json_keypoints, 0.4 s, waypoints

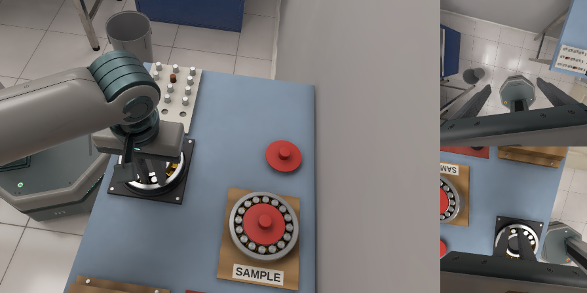R 469 -579 48, 0 0 -100, -93 36 0, 22. L 519 -14 252, 0 0 -100, 0 -100 0, 128. Camera 511 -854 620, 15 48 -87, 97 -23 4
{"right": {"points": [469.0, -579.1, 168.1, 488.9, -586.4, 48.2, 449.9, -571.5, 48.1]}, "left": {"points": [519.6, -14.1, 372.4, 519.5, -87.9, 252.3, 519.3, 60.1, 252.6]}}

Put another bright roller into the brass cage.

{"right": {"points": [469.9, -560.8, 176.9, 489.9, -568.1, 57.0, 450.8, -553.2, 56.9]}, "left": {"points": [519.2, -14.2, 372.6, 519.3, -88.1, 252.5, 519.1, 59.9, 252.6]}}
